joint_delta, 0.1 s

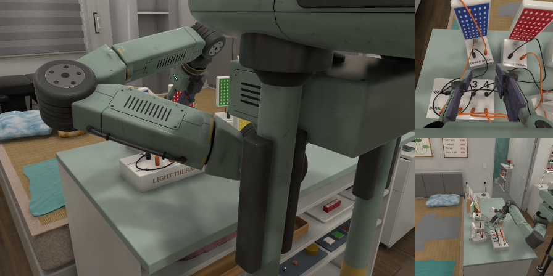R joints -55 104 62 133 98 95 -81, 665 -83 1018, 61 1 -80, 2 -100 1, 48. Torso joints 617. Base. Camera -124 407 1272, 74 -57 -36, -61 -79 1

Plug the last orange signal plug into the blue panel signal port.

R505531437397376550581500 B500500500
